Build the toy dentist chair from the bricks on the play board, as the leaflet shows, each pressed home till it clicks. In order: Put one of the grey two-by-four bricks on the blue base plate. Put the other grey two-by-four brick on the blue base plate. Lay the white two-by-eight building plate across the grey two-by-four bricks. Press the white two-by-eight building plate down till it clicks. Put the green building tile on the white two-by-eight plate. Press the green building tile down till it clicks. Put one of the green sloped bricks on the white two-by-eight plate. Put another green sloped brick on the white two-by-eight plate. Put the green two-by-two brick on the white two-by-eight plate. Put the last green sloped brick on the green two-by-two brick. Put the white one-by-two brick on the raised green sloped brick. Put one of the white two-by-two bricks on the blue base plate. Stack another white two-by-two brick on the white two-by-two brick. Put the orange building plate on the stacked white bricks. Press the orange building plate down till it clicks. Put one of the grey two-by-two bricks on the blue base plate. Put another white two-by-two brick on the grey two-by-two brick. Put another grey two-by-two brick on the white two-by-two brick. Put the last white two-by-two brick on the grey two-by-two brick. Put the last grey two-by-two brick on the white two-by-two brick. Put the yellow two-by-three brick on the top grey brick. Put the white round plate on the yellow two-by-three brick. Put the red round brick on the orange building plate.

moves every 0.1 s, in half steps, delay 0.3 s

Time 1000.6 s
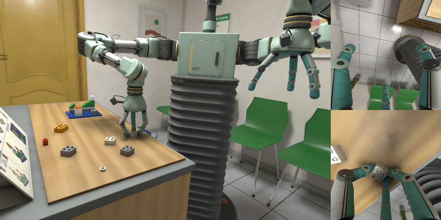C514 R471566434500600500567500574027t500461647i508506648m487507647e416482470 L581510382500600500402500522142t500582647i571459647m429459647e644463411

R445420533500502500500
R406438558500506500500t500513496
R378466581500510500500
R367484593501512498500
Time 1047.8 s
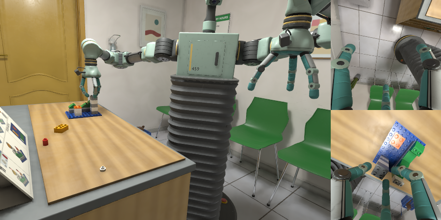C514 R404541502502600495441505581045t500455647i520511647m480512646e426497570 L580510383500600500402500522142t500582647i571459647m429459647e644463411

R500510399504598498500
R499510409503600500500
R500510415503600500500
R501508416502600501500e469446424
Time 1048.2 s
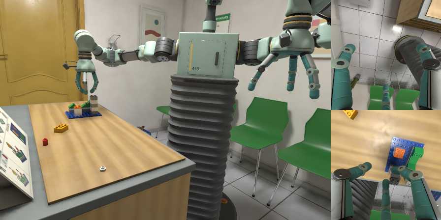C514 R404536485502600497480503598045t500455647i520511647m480512646e415495554 L580510382500600500402500522142t500582647i571459647m429459647e644463411

R500510415502600501500e473434422
R501510413500600500500
R499512412500600500500
R501512410500600500500
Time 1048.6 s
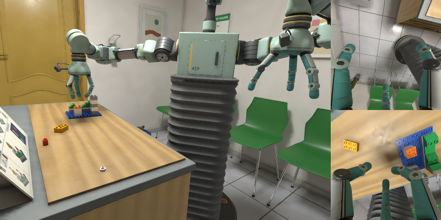C514 R403538469501600498538501593045t500455647i520511647m480511646e409490539 L580510383500600500402500522142t500582647i571459647m429459647e644463411

R500514405502600501500
R501520400502598501500
R501544403500588500500
R502568419500574500500
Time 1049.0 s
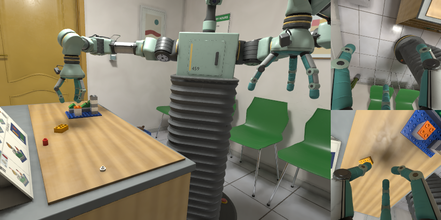C514 R402541453500600499583500556045t500455647i520511647m480511646e406479524 L580510382500600500402500522142t500582647i571459647m429459647e644463411

R502578447500548500500
R501572477499524502500
R501548496
R502526504
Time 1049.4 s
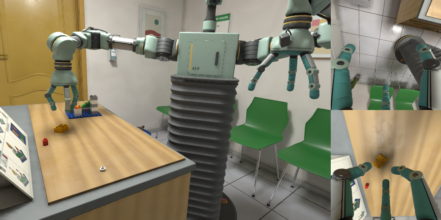C514 R402548437500600501600500505045t500455647i520511647m480511646e406473505 L580510382500600500402500522142t500582647i571459647m429459647e644463411

R503508503
hold
hold
hold
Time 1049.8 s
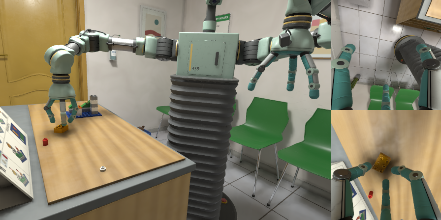C514 R402559433500600500600500494045t500455647i520511647m480511646e406476500 L580510382500600500402500522142t500582647i571459647m429459647e644463411

hold
R499520502t500504500i496498500m503498500
R497542500500502500500t500505500m504498500
R499544502t500505500i495497500m504498500
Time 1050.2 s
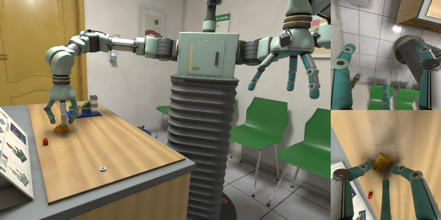C514 R402559433500600500600500495045t500455647i520511647m480511646e406476500 L580510382500600500402500522142t500582647i571459647m429459647e644463411

R500524500t500505500i495497500m504498500
Rt500505500i495497500m504498500
Rt500505500i495497500m504498500
Rt500501500i495497500m504497500
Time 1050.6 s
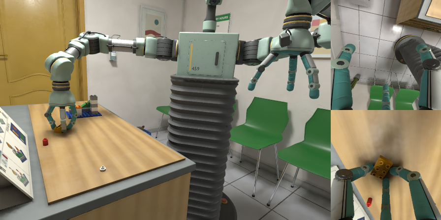C514 R401565433500600500600500494036t500460647i516509647m483510647e406478498 L580510382500600500402500522142t500582647i571459647m429459647e644463411

Rt500499500i500500499m504497500
Rm505497500
R502498501i501500499m505497500
Rt500505499i494496498m505497497
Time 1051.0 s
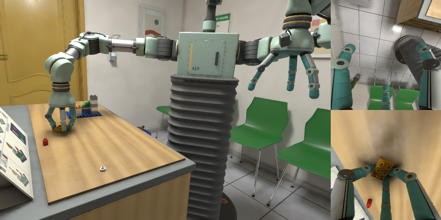C514 R401566433500600500600500494028t500462647i511507648m487508647e406479498 L580510382500600500402500522142t500582647i571459647m429459647e644463411

Rt500510498i488493495m509494494
Rt500513497i485491492m512492491
R503490503t500513497m510492493
R503458505t500513496i491492494
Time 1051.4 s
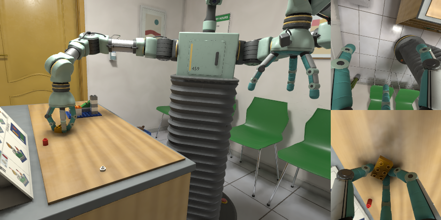C514 R401566433500600500600500494024t500461647i510506646m492506647e406479498 L580510382500600500402500522142t500582647i571459647m429459647e644463411

R504424514500498500500t500513497i490492494
R508400548500490500500
R512402587500482500500
R517418625500470500500
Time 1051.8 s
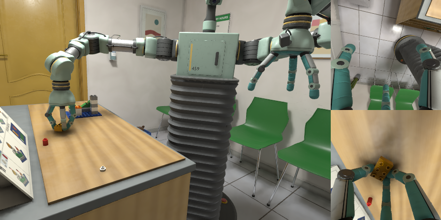C514 R401563433500600500600500494020t500463647i506505645m494505645e406478499 L580510382500600500402500522142t500582647i571459647m429459647e644463411

R520438643500462500500
R521450651501454498500
R521454651503450500500e527568641
R521454651503450500500e538566634
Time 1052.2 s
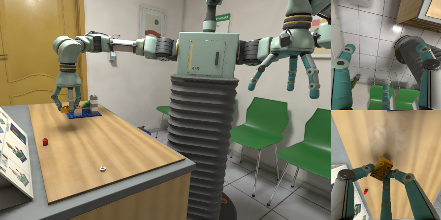C514 R403547448500600500600500506020t500463647i506505645m493505645e405477515 L581510382500600500402500522142t500582647i571459647m429459647e644463411

R521454651503450500500e547554629
R519456647503456500500e552530620
R520460637503462500500e556512612
R516470614503472500500e551502593
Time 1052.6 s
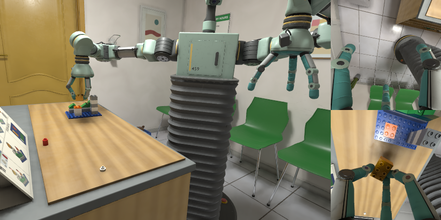C514 R407539474500600499594501534020t500463647i506505645m493505645e409488541 L580510382500600500402500522142t500582647i571459647m429459647e644463411

R512482587503480500500
R509498556
R506510533
R503516515
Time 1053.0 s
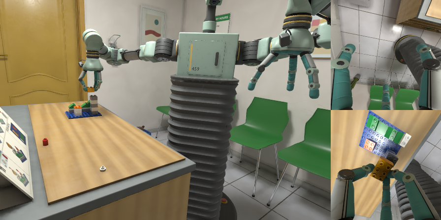C514 R410533496500600500585500553020t500463647i506505645m493505645e419493562 L581510383500600500402500522142t500582647i571459647m429459647e644463411

R502518507
R502514504
R502510501
R503506503
